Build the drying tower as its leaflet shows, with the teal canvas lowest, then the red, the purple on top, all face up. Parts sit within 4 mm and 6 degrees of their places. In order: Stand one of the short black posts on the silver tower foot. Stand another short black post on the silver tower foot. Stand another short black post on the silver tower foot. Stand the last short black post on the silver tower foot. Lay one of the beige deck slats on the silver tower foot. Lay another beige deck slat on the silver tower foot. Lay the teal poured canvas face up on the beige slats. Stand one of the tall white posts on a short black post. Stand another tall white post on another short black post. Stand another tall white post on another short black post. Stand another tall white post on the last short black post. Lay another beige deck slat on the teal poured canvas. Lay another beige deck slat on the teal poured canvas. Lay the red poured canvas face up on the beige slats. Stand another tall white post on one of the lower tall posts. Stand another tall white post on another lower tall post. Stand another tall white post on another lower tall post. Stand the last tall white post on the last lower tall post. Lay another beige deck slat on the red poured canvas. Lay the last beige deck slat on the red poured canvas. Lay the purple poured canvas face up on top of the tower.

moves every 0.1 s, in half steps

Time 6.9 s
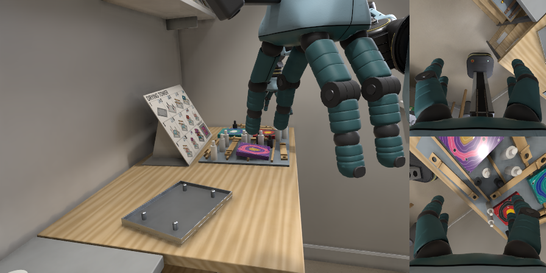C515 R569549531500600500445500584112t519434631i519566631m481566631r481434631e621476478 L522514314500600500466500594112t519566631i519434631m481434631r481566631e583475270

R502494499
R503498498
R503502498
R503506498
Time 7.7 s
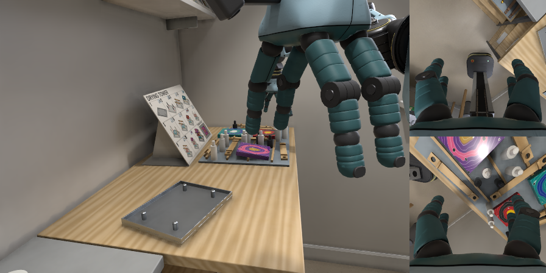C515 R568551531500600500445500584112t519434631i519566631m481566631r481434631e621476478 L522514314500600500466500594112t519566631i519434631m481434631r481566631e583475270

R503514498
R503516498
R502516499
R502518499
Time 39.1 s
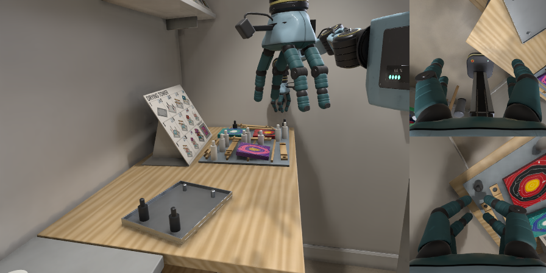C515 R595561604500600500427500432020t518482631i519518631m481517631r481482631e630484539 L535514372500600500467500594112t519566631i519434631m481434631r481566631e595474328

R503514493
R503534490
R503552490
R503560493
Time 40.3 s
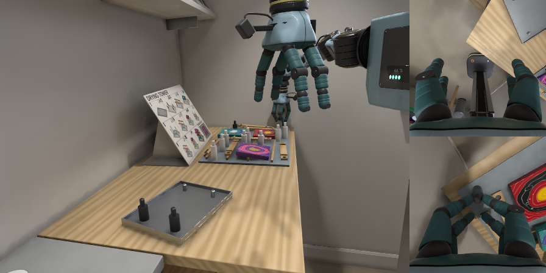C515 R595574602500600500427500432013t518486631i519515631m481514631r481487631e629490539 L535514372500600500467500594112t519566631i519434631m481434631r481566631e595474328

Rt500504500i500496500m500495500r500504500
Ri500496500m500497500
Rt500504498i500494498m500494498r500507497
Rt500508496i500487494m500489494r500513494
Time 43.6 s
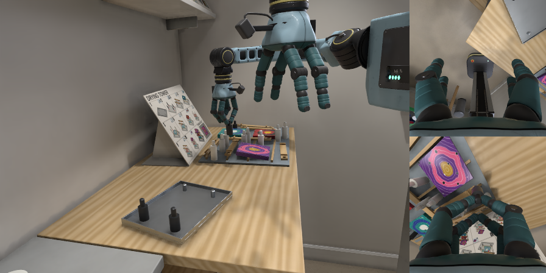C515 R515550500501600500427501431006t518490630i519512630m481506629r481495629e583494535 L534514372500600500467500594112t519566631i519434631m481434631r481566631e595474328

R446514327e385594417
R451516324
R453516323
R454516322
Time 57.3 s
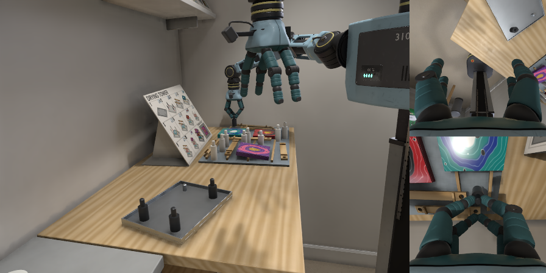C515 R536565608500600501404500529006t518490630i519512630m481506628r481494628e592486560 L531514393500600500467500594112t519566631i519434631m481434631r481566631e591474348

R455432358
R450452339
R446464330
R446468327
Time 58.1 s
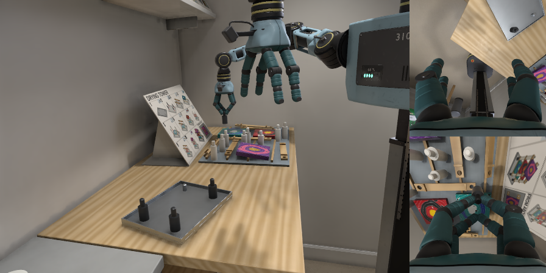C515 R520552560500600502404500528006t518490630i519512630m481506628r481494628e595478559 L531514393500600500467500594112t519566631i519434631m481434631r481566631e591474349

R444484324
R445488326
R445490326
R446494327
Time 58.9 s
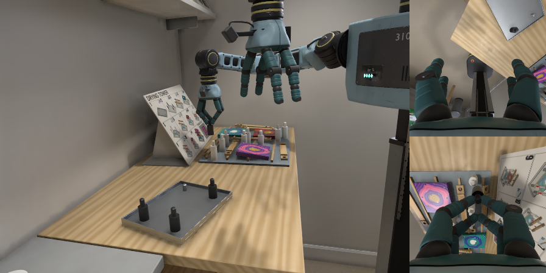C515 R503551508501600501404500529006t518490630i519512630m481506628r481494628e567508547 L531514393500600500467500594112t519566631i519434631m481434631r481566631e591474349

R447512325
R447516325
R447518325
R447518325
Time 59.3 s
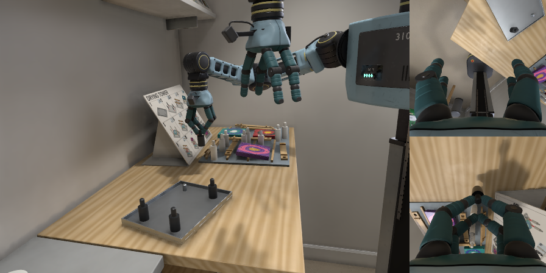C515 R494553482501600501404501529006t518490630i519512630m481506628r481494628e553516527 L531514393500600500467500594112t519566631i519434631m481434631r481566631e591474349

R446522327
R449532335
R455544350
R467556388
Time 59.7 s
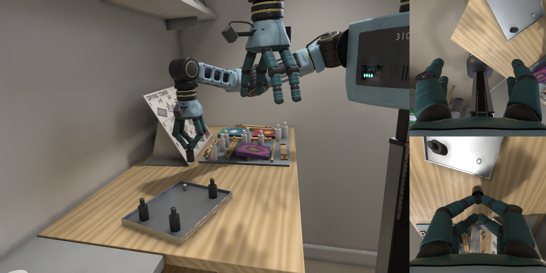C515 R486557456502600501404501529006t518490630i519512630m481506628r481494628e544516503 L531514393500600500467500594112t519566631i519434631m481434631r481566631e591474349

R480560426
R489548464
hold
hold
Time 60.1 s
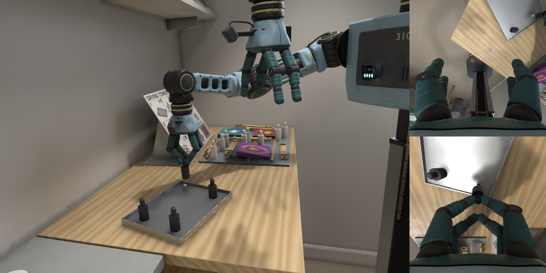C515 R483565447501600501404500529006t518490630i519512630m481506628r481494628e544516493 L531514393500600500467500594112t519566631i519434631m481434631r481566631e591474348

hold
R502500503500500503500
hold
hold
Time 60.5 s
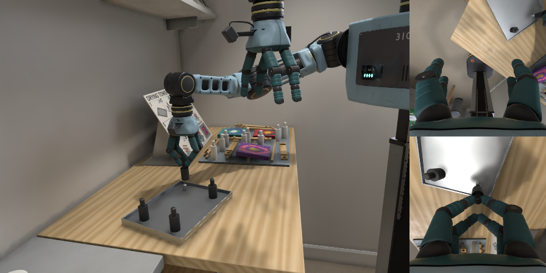C515 R483566447500600501404499529006t518490630i519512630m481506628r481494628e544517494 L531514393500600500467500594112t519566631i519434631m481434631r481566631e591474348

R503498500t500511495i500480490
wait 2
R503500498
R501504494
R500506493499500498500
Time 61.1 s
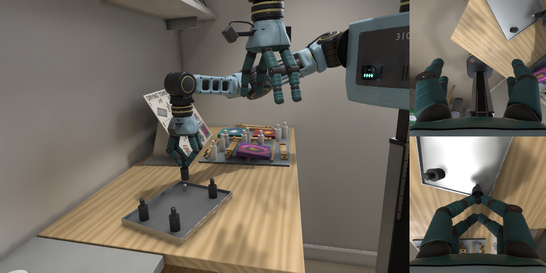C515 R483566447499600501404499529006t518490630i519512630m481506628r481494628e544517493 L531514393500600500467500594112t519566631i519434631m481434631r481566631e591474349

R497508492
R498510494
R498512494
R501512494
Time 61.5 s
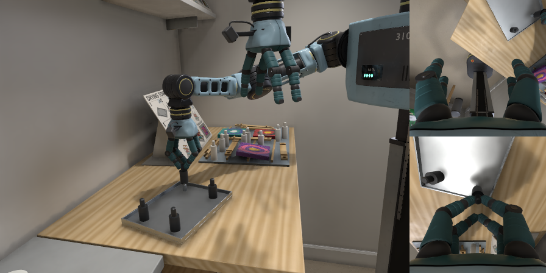C515 R482568446500600500404500529006t518490630i519512630m481506628r481494628e544517491 L531514393500600500467500594112t519566631i519434631m481434631r481566631e591474349

R502512496
R502512499
R503514500
R503514500
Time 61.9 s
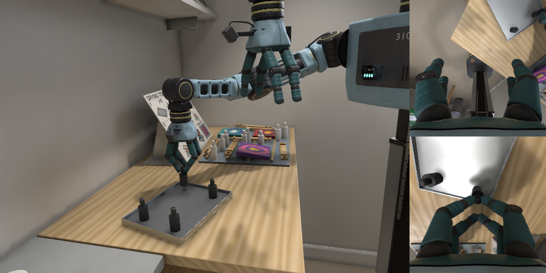C515 R482570445500600500404500529006t518490630i519512630m481506628r481494628e544517490 L531514393500600500467500594112t519566631i519434631m481434631r481566631e591474349

R503514500
R503514500
R503514500
R503514500
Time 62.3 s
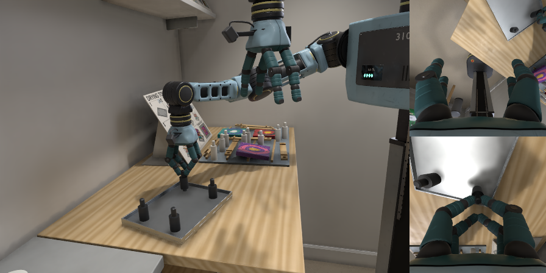C515 R482572445500600500404500529006t518490630i519512630m481506628r481494628e544518490 L531514393500600500467500594112t519566631i519434631m481434631r481566631e591474349

R504514499
R504510499t500510496
hold
R503502500
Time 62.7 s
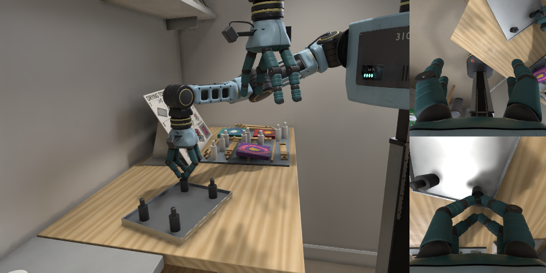C515 R482574445500600500404500529006t518489630i519512630m481506628r481494628e544518490 L531514393500600500467500594112t519566631i519434631m481434631r481566631e591474349

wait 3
Rt500508497i500485493m500491496r500508496
Rt500503499i500495498m500497499r500503499
Rt500499500i500501500m500501500r500499500
Rt500497500i500503500m500503500r500497500
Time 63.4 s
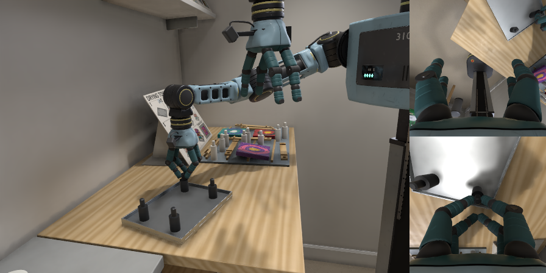C515 R482574445500600500404500529009t518488631i519513630m481507629r481493629e545518489 L531514393500600500467500594112t519566631i519434631m481434631r481566631e591474349

Rt500495500i500505500m500505500r500495500
Rt500492500i500509500m500510501r500491501
Ri500506500m500510502r500490502
Rm500509502r500492502
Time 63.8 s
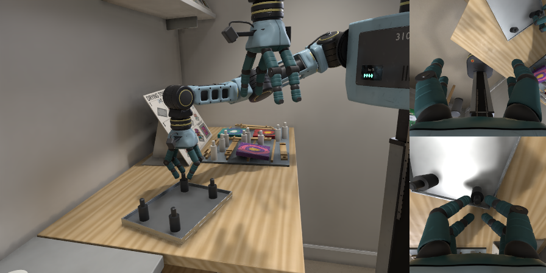C515 R482575445500600500404500529024t518480631i519520630m481516630r481484630e545518489 L531514393500600500467500594112t519566631i519434631m481434631r481566631e591474349

R506494501r500494501
R504474499i500501501r500497501
R505452504r500498501
R515432524
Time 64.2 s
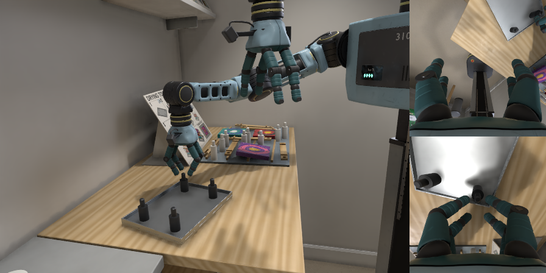C515 R482571445500600500404500528026t518479631i519521631m481520631r481480631e544518490 L531514393500600500467500594112t519566631i519434631m481434631r481566631e591474349

R526426548500502500500t500504500i500495500m500496500r500504500e497490568
R535442571500512500500
R542462583500526500500t500504500
R551482599500534500500i500495499m500496499r500505499
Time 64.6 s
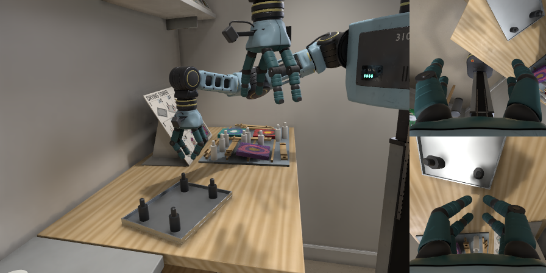C515 R486562455499600500406499535017t518483631i519516631m481516631r481484631e545518502 L531514393500600500467500594112t519566631i519434631m481434631r481566631e591474349

R557492612500536500500t500499500i500499500m500501500r500500501
R566496627500538500500t500504499i500492498m500493498r500507498
R571496638500538500500t500501500i500501500m500501500r500499500
R577496649502540499500m500501501
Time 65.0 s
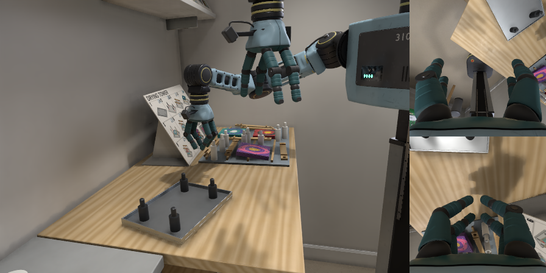C515 R495562474498600499415498553012t518485630i519513630m481513630r481487630e552521522 L531514393500600500467500594112t519566631i519434631m481434631r481566631e591474349

R580496657502542499500r500497501
R582498660502544499500
R583498662500544500500e605412634
R583496662500544500500
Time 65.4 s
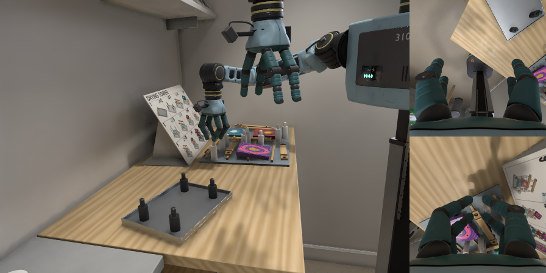C515 R507562498497600500429498570015t518485631i519515631m481516631r481485631e566515543 L531514393500600500467500594112t519566631i519434631m481434631r481566631e591474349

R583494662500544500500
R585494661500546500500
R585492661500546500500
R582492660500548500500e599326511
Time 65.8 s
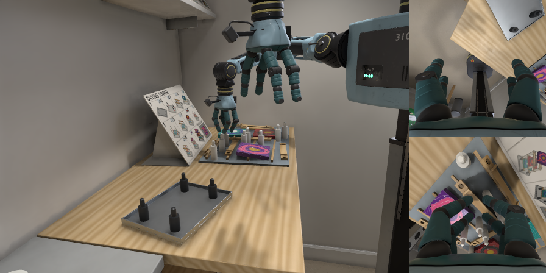C515 R519562522496600501447498585015t518485631i519516631m481516631r481484631e583488557 L531514393500600500467500594112t519566631i519434631m481434631r481566631e591474349

R581492663498548501500e595362496
R581492666498550501500
R583494665500550503500
R583494665500550503500
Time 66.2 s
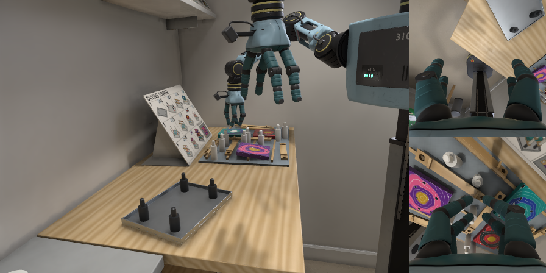C515 R531561547496600500470498595015t518485631i519516631m481516631r481484631e597468556 L531514393500600500467500594112t519566631i519434631m481434631r481566631e591474349

R583494662500550503500
R583494662500550503500
R583496662500552503500
R582496660500552503500
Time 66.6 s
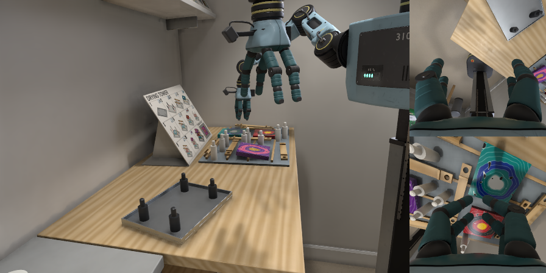C515 R543561572494600501496499600015t518485631i519516631m481516631r481484631e607464555 L531514393500600500467500594112t519566631i519434631m481434631r481566631e591474349

R581496656500554503500
R575500648500552503500
R571504638500548503500
R569512635501534502500
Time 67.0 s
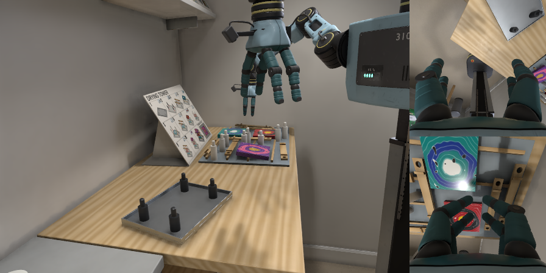C515 R553561594492600501523501597015t518485631i519516631m481516631r481484631e612466556 L531514393500600500467500594112t519566631i519434631m481434631r481566631e591474349

R568522631
R559526615502508499500
R546526590
R529518555
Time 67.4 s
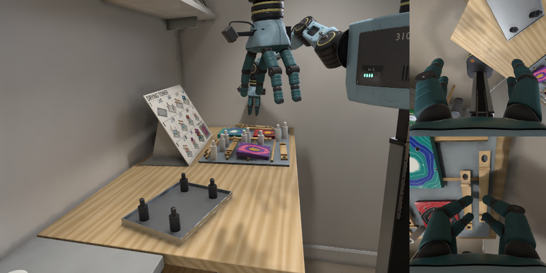C515 R562565612492600501529502596015t518485631i519516631m481516631r481484631e611474559 L531514393500600500467500594112t519566631i519434631m481434631r481566631e591474349

hold
R507502510
hold
hold
hold
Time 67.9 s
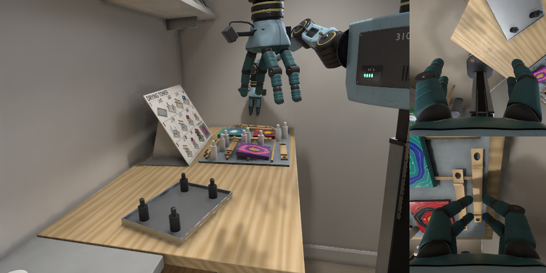C515 R563566614493600502528501596015t518485631i519516631m481516631r481484631e610476560 L531514393500600500467500594112t519566631i519434631m481434631r481566631e591474348

R500520500
R499542498
R496566498
R496576498502500499500
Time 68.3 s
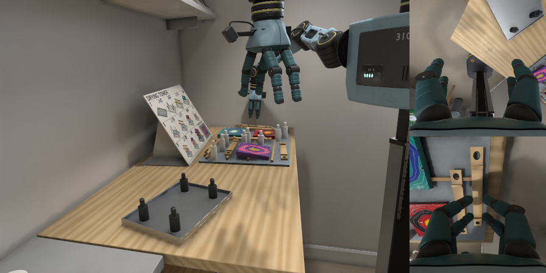C515 R563571614493600501528501596015t518485631i519516631m481516631r481484631e609479561 L531514393500600500467500594112t519566631i519434631m481434631r481566631e591474349

R497570500
R500554500
R500532500
R502516499
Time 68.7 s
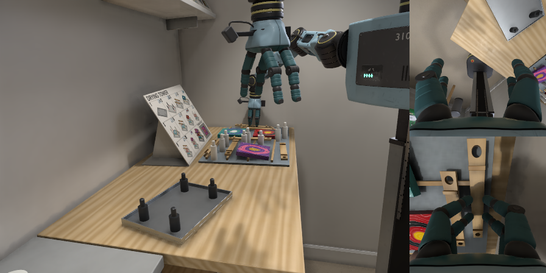C515 R562580614493600502528500596015t518485631i519516631m481516631r481484631e605484561 L531514393500600500467500594112t519566631i519434631m481434631r481566631e591474348

hold
hold
hold
Rt500504500i500501500r500504500
hold
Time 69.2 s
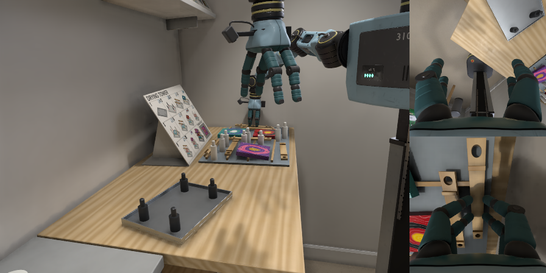C515 R562581614493600502529500596015t518485631i519516631m481516631r481485631e605484562 L531514393500600500467500594112t519566631i519434631m481434631r481566631e591474349

Rr500504500
Rt500505500r500505500
Rr500505500
Rt500505500r500506500
Rt500506499r500506499
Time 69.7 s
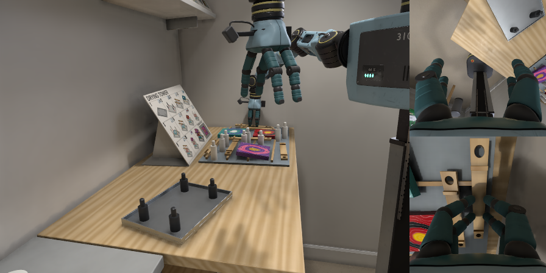C515 R562580614493600502528500596012t518489632i519517631m481517631r481488632e605484562 L531514393500600500467500594112t519566631i519434631m481434631r481566631e591474349

Rt500506499r500507499
Rt500506499r500507499
Rt500501499i500499500m500497499r500503499
Rt500505497i500492497m500490496r500510495
Rt500510495i500484494m500483493r500515492 L502498503
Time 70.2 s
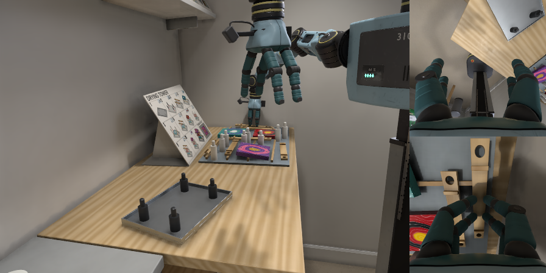C515 R562580614493600502529500596008t518492631i519516630m481515631r481491631e605484562 L531514393500600500467500594112t519566631i519434631m481434631r481566631e591474349

Rt500513494i500481492m500481492r500519490
Ri500483493
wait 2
R500482497
R496458488500498500500
R482434461500494500500
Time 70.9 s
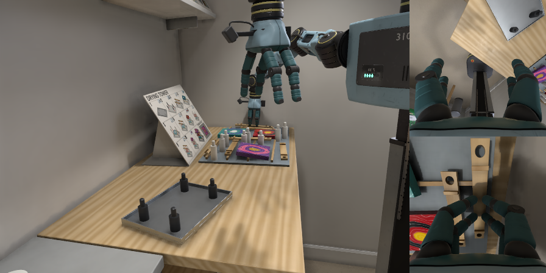C515 R562579614494600502528500596007t518492631i519515630m481515631r481492631e606483561 L531514394500600500467500594112t519566631i519434631m481434631r481566631e591474349

R468420427500486500500
R455428395502468499500
R442444374502452496500
R434458358502442496500
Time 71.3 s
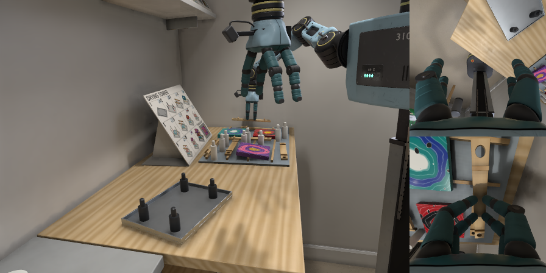C515 R556569601494600503516498599007t518493630i519515630m481515631r481492631e610473559 L531514393500600500467500594112t519566631i519434631m481434631r481566631e591474349

R427466348499440496500
R424468341499440496500
R424468334499440496500
R424468331500438497500
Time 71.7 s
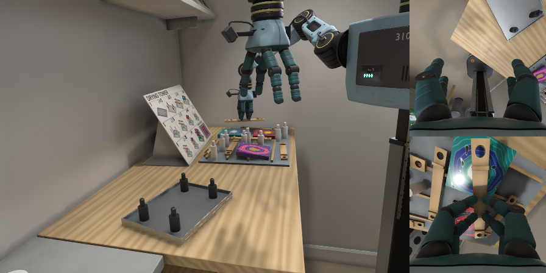C515 R544564578496600502485497599006t518493630i519515630m481515631r481492631e608467557 L531514393500600500467500594112t519566631i519434631m481434631r481566631e591474349

R424470331500436497500
R422472332498434497500
R424474334498432497500
R423474336498428497500
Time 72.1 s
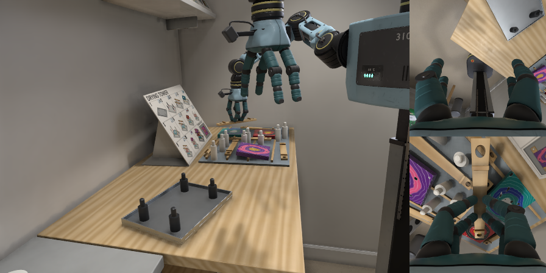C515 R532560553498600501453498588006t518493630i519515630m481515631r481492631e602469557 L531514393500600500467500594112t519566631i519434631m481434631r481566631e591474349

R425476340498426497500
R431480351498426497500
R436488361499432498500
R438500365499450498500
